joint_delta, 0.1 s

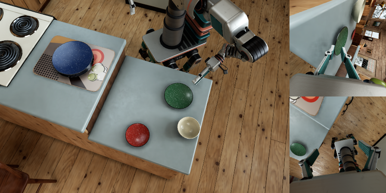R joints 126 4 -96 92 -88 104 -127, 416 52 365, 0 0 -100, 0 -100 0, 144. L joints 16 98 -125 133 -46 -107 92, 175 527 54, 87 19 -46, 44 10 89, 26. Torso joints 278. Camera 762 1001 1288, -18 -38 -91, -90 44 0

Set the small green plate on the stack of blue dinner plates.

R500500500500500500500501 L502497504496502506498500
